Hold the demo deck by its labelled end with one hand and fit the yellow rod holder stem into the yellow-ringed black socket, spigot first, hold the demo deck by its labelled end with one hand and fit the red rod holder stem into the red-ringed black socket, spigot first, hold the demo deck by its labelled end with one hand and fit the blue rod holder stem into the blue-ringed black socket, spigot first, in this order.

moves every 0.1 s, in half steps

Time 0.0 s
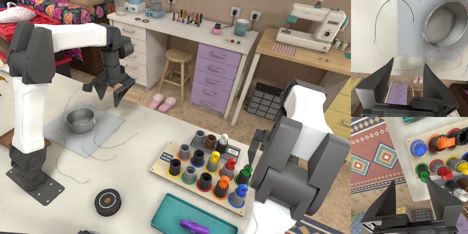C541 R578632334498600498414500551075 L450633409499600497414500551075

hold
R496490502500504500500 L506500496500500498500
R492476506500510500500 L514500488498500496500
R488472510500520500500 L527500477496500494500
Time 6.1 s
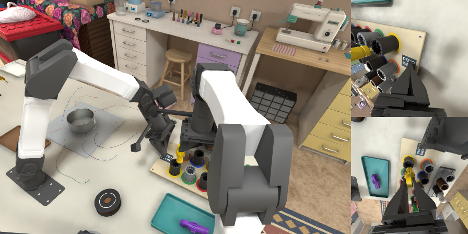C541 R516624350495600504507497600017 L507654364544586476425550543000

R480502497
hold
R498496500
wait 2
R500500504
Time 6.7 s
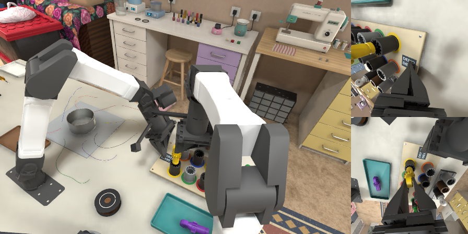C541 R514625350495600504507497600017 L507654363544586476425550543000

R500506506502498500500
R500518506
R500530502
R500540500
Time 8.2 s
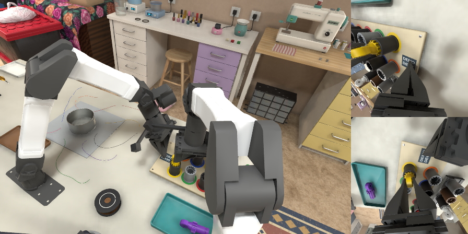C541 R514637350496600503506497600017 L507654363544586476425550543000

R500506500500500500500
R498500502500500500500
R502494498
R502474500500502500500
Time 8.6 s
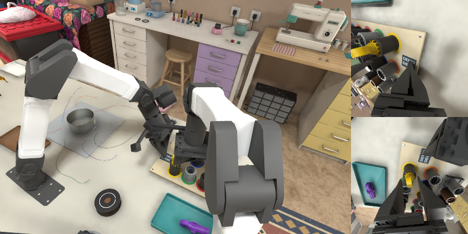C541 R514636350495600503506497600038 L507654363545586476425550543000

R504456504
R526446505502502500500
R558448502502504498500
R590464499502506498500
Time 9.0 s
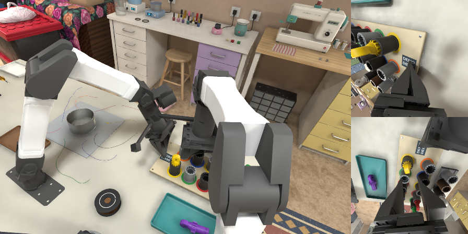C541 R522628351496600504508496600038 L507654363545586476425550543000

R606482495502508498500
R616494496500508498500
R620496496500508498500
R610498495
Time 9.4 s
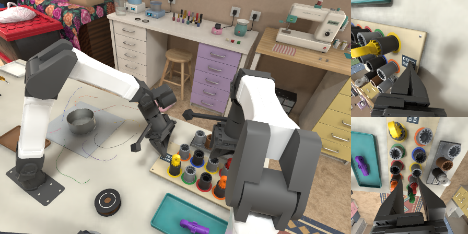C541 R544626350498600505513496599038 L507654363545586476425550543000

R598504495500506500500
R578514496
R554518496498504500500
R530512497
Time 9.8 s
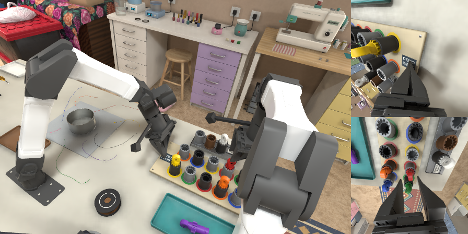C541 R557628350498600504516496599038 L507654363545586476425550543000

hold
R504502500
hold
R500504502
R500514502502500500500
R504526500
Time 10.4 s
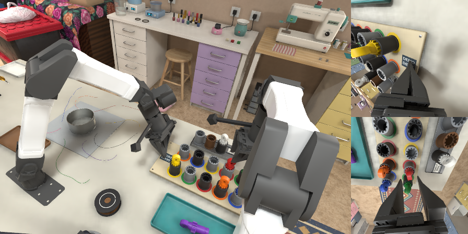C541 R559630350499600505516495599038 L507654363545586476425550543000

R502534498
R504530500
R502526500
R502522500
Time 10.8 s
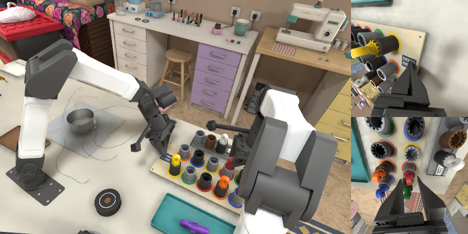C541 R560636350499600505516495599038 L507654363545586476425550543000

R500516500
R500508500
hold
R500504498500498502462
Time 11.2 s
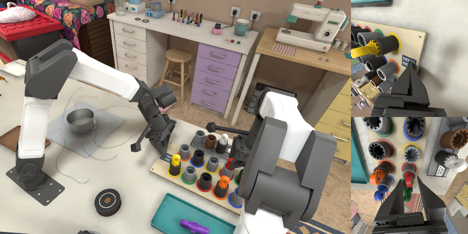C541 R560637350499600506516495599038 L507654363545586476425550543000

hold
hold
hold
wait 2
R502492502
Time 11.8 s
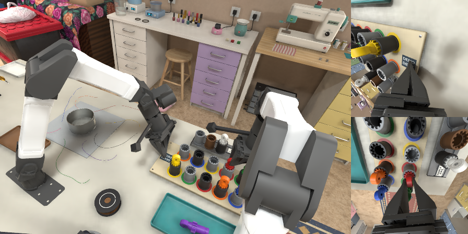C541 R560637349498600506515495599017 L507654364545586476425550543000

R502480502500500500500
R502464502
R504452502
R502446502
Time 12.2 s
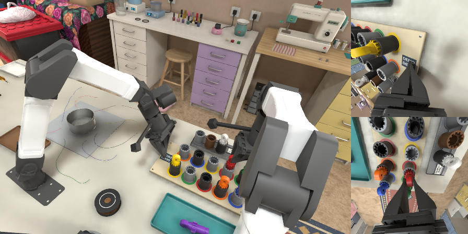C541 R560632349498600505515495599017 L507654364545586476425550543000

R498446500
R478454491502496500500
R457464479500492500500
R435478468502482500500
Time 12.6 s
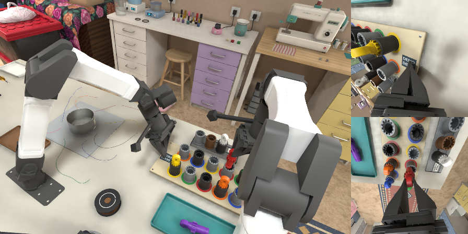C541 R556624348498600505513495599017 L507654364545586476425550543000

R423490462502474500500
R431498464500476500500
R445502474500482500500
R459506481502490500500
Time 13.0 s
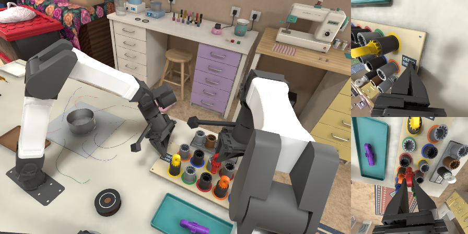C541 R543623341497600505498495600017 L507654364545586476425550543000

R469508481
R480504487
hold
hold
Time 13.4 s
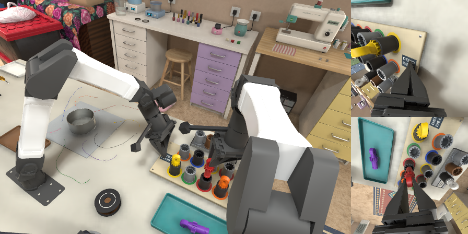C541 R538624339497600505496495600017 L507654364545586476425550543000

hold
R500502502500498500500
R500508502
R500520504
R502532504500498500500
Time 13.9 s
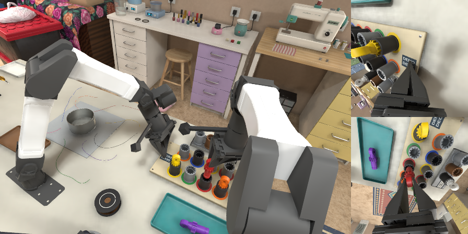C541 R539625339496600505495495600017 L507654364545586476425550543000

R500538502
R500542500
R502540502502500500500
R500536502
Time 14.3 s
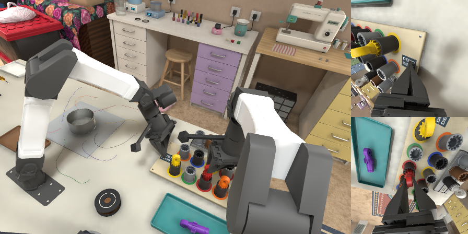C541 R539634339496600504495495600017 L507654364545586476425550543000

R502530500500500500500
R504528498496500498500
R504524494494500498500
R508524490492500496500
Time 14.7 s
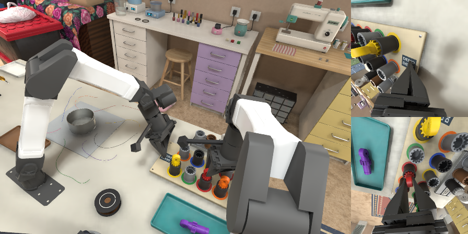C541 R539637339497600504494496600017 L507654364545586476425550543000

R506524488
hold
hold
R502514498496500500521
R500506504500500500500
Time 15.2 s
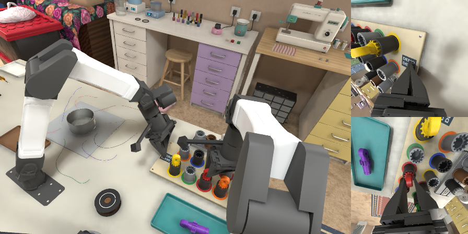C541 R539637339496600505494495600032 L507654364545586476425550543000

R500500504500500500500
R502492502
R500474502500500500500
R506458502
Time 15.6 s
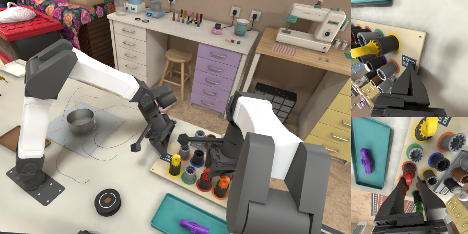C541 R539635339496600505494495600038 L507654364545586476425550543000

R522452491500504500500
R545456477500508498500
R569470464500514498500
R581484459502514498500
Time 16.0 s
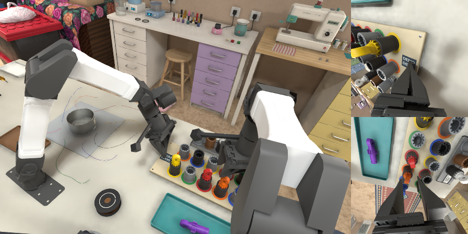C541 R547628335497600504499496600038 L507654364545586476425550543000

R581496457502514498500
R571506460500512498500
R553512470498508498500
R539514479500506498500
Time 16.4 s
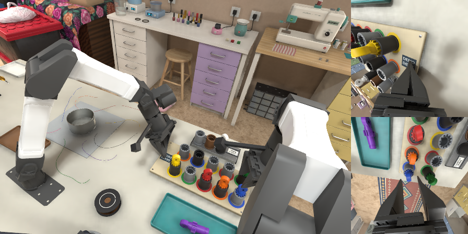C541 R562628328499600505508495600038 L507654363545586476425550543000

R522508487
hold
R502500498500500500500
hold
R500502500
R500512502
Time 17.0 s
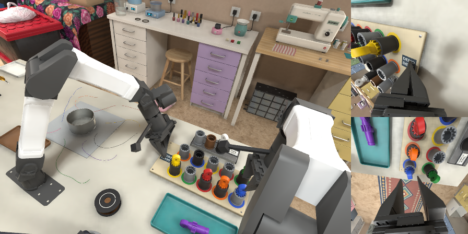C541 R564630327500600505509495600038 L507654364545586476425550543000

R500524502
R500530500
R500530500498500502500
R500528500
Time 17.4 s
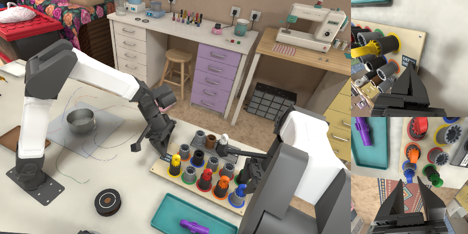C541 R564635327499600505509495600038 L507654364545586476425550543000

R498524500
R498516500
hold
R498504500
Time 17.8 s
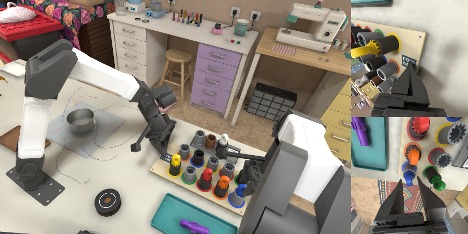C541 R564637327499600504509496600038 L507654364545586476425550543000

R498504500500500500462
hold
R500502500
hold
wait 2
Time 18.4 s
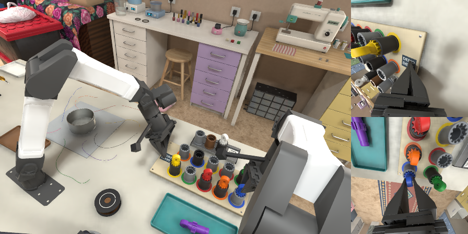C541 R564637327499600504509496600017 L507654364545586476425550543000

R500490500
R500480502
R500466502
R502456500
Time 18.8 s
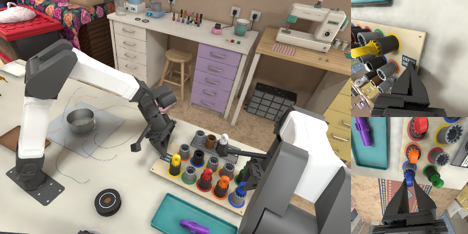C541 R564633327499600504509496600017 L507654364545586476425550543000

R500450500
R500448504
R491454524
R481462547500498500500
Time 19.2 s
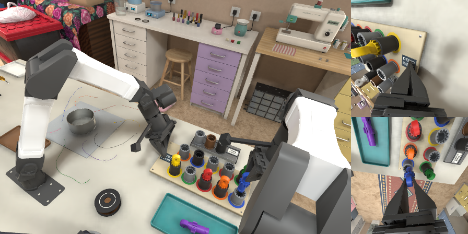C541 R563624330499600505509495600017 L507654364545586476425550543000

R464478569500496502500
R453490581500494502500
R442496578498494502500
R434496572498494502500
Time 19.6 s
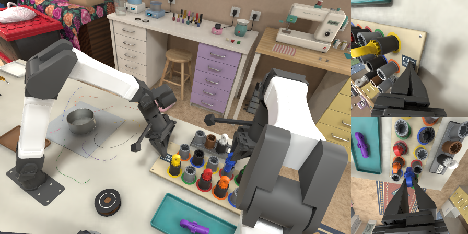C541 R553623345498600504505496600017 L507654364545586476425550543000

R426496570500494500500
R426498568500494500500
R436502556
R449506546498496502500
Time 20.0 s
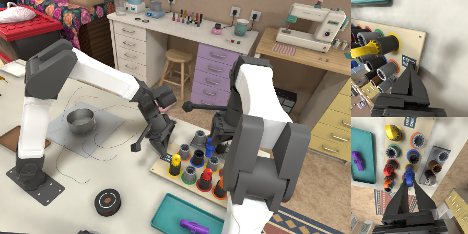C541 R541622356498600504502496600017 L507654363545586476425550543000

R459510535
R469512525
R484508513
hold
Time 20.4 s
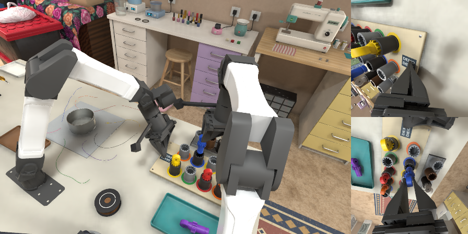C541 R535624361497600504501496600017 L507654363545586476425550543000

hold
hold
R498506502
R498512502500498502500
R498524500
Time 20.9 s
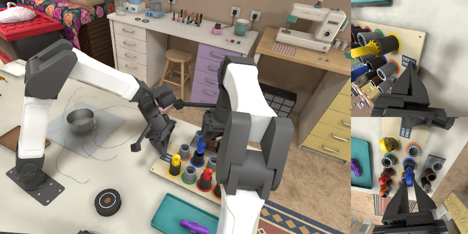C541 R535626362497600504500496600017 L507654363545586476425550543000

R496534500
R500538500500498500500
R500536500
R502534502
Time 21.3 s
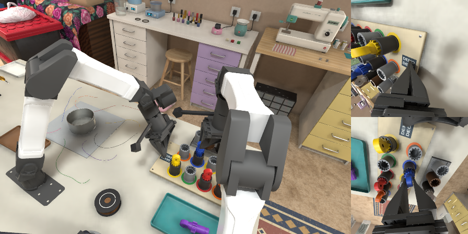C541 R535634361497600503500497600017 L507654363545586476425550543000

R498530500
R500524498500500500500
R504528494496500498500
R504528490492500496500
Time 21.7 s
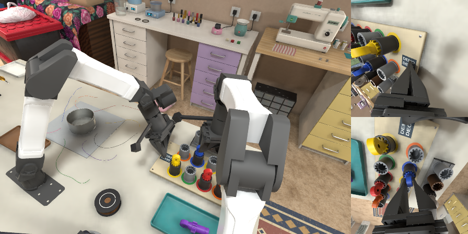C541 R535637361497600503499497600017 L507654363545586476425550543000

R508532488490500496500
R508532486
hold
hold
R504518494494500498521
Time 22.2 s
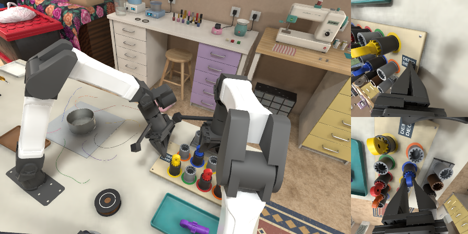C541 R535637361497600503499497600017 L507654363545586476425550543000

R500506502500500500500 L446570496505500530500
R502500502 L458556495503500524500
R500492500 L472538493501500516500
R502474500500500500500 L488518494500500508500
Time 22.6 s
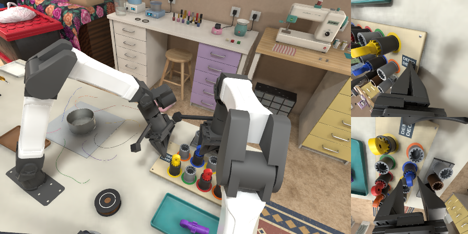C541 R535636361496600503499497600038 L507654363545586476426551543000

R504456502 L500496494498502502500
R502442494500500500500 L500472496498502500500
R505436480500500500537 L496448500
R513448454 L482432509
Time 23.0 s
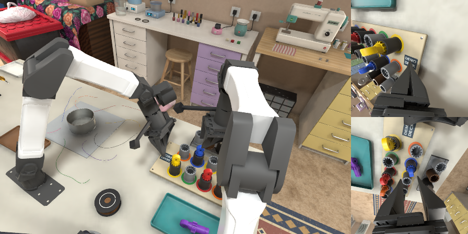C541 R535626360496600503499496600038 L507650363544586474425551542000

R520460431 L467424521502500496540
R522470421 L457430529502500496540
R518476425 L455438529502500498540
R514484440500500500500 L463454519500500500540
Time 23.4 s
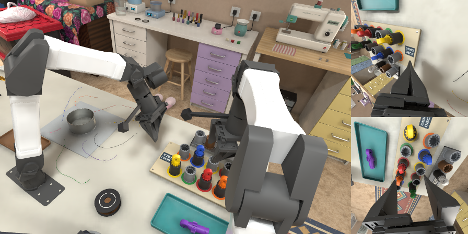C541 R540620344497600504499496600075 L498636368545586475426552543000

R507492460 L476468509500500500540
R503496478 L488480504500500500540
L496488502500500498540
L500492500500500498540
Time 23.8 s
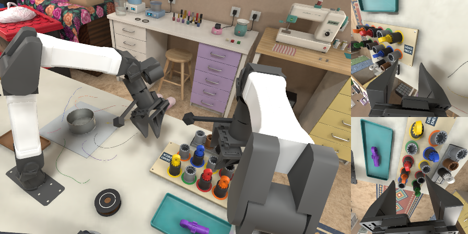C541 R541619340497600503500497600075 L496633369545586475425551543053

hold
L500494502500500498500
hold
hold
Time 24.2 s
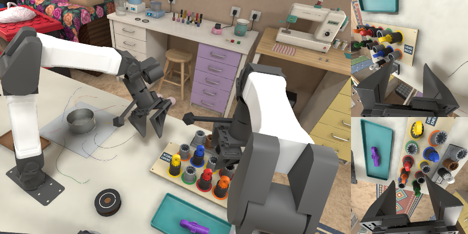C541 R541619340497600503500497600075 L496633369545586475426551543075

hold
hold
hold
hold
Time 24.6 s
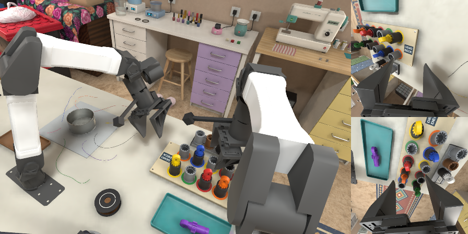C541 R541619340497600503500497600075 L496633369545586475426551543075

done
